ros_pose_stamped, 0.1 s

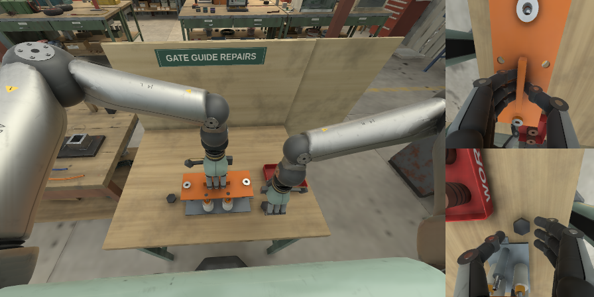R 365 -202 909, 5 1 -100, -100 1 -5, 51, tips 0 -35 145, 23 33 146, 0 33 147, -23 32 146. L 419 1 990, -9 1 -100, 100 -1 -9, 6, tips 0 14 144, 23 -10 146, 0 -10 147, -23 -10 147. Base. Camera 133 -6 1523, 64 -4 -77, -6 -100 0
right_pose: {position: {x: 0.3645, y: -0.2021, z: 0.9087}, orientation: {x: -0.704, y: 0.710, z: -0.015, w: 0.021}}
right_gripper: {position: 0.0505}
right_thumb: {thumb_x: 0.0000, thumb_y: -0.0350, thumb_z: 0.1449}
right_index: {index_x: 0.0230, index_y: 0.0329, index_z: 0.1464}
right_middle: {middle_x: 0.0000, middle_y: 0.0332, middle_z: 0.1465}
right_ring: {ring_x: -0.0230, ring_y: 0.0325, ring_z: 0.1464}
left_pose: {position: {x: 0.4187, y: 0.0013, z: 0.9898}, orientation: {x: -0.709, y: -0.704, z: 0.026, w: 0.035}}
left_gripper: {position: 0.0061}
left_thumb: {thumb_x: 0.0000, thumb_y: 0.0138, thumb_z: 0.1444}
left_index: {index_x: 0.0230, index_y: -0.0103, index_z: 0.1465}
left_middle: {middle_x: 0.0000, middle_y: -0.0101, middle_z: 0.1468}
left_ring: {ring_x: -0.0230, ring_y: -0.0099, ring_z: 0.1467}
base: {forward: 0.0000, left: 0.0000, turn_left: 0.000}

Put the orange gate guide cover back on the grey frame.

right_pose: {position: {x: 0.3642, y: -0.2021, z: 0.9089}, orientation: {x: -0.704, y: 0.710, z: -0.015, w: 0.021}}
right_gripper: {position: 0.0506}
right_thumb: {thumb_x: 0.0000, thumb_y: -0.0349, thumb_z: 0.1450}
right_index: {index_x: 0.0230, index_y: 0.0326, index_z: 0.1464}
right_middle: {middle_x: 0.0000, middle_y: 0.0335, middle_z: 0.1467}
right_ring: {ring_x: -0.0230, ring_y: 0.0327, ring_z: 0.1464}
left_pose: {position: {x: 0.4178, y: 0.0005, z: 0.9881}, orientation: {x: -0.709, y: -0.704, z: 0.026, w: 0.035}}
left_gripper: {position: 0.0000}
left_thumb: {thumb_x: 0.0000, thumb_y: -0.0081, thumb_z: 0.1331}
left_index: {index_x: 0.0230, index_y: 0.0024, index_z: 0.1408}
left_middle: {middle_x: 0.0000, middle_y: 0.0036, middle_z: 0.1409}
left_ring: {ring_x: -0.0230, ring_y: 0.0035, ring_z: 0.1410}
base: {forward: -0.0001, left: 0.0001, turn_left: 0.000}
